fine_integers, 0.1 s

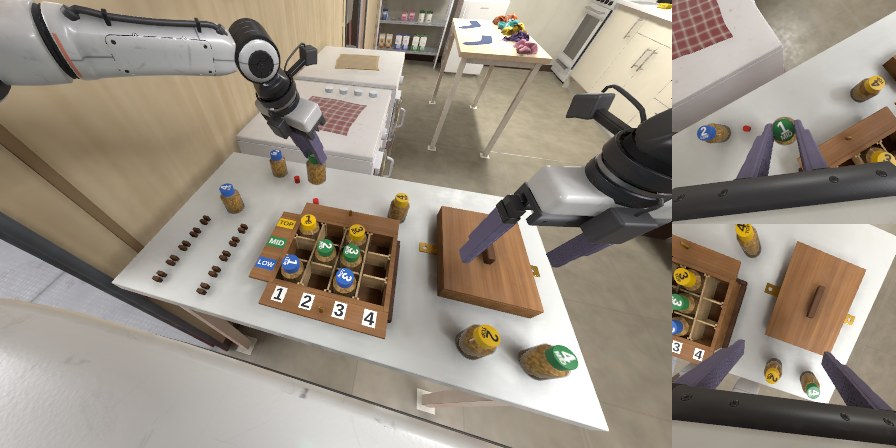R 397 -199 188, 11 2 -99, 21 -98 0, 128. L 603 196 164, 40 -16 -90, -37 -93 -1, 34. Base. Head 15 51. Camera 144 19 501, 61 16 -78, 26 -97 0
39743,-19927,18789,-31087,-3225,-1680,12800,60332,19616,16445,29352,-5724,6650,3394,0,0,0,2601,8917

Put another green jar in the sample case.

39750,-19919,18772,-31098,-3225,-1689,12800,55330,18935,18582,28879,-6985,6418,3006,-21,7,3,2586,8912
